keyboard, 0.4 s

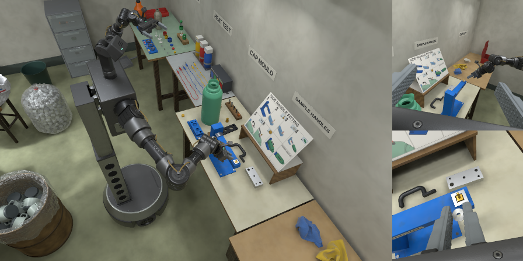R 234 1219 855, 65 74 16, 23 1 -97, 16. L -205 795 1458, 74 7 -66, -67 9 -74, 110. Base. Camera 1505, 2 76 65, 100 -3 0

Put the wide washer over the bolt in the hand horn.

R> d1 f7 s2 x4
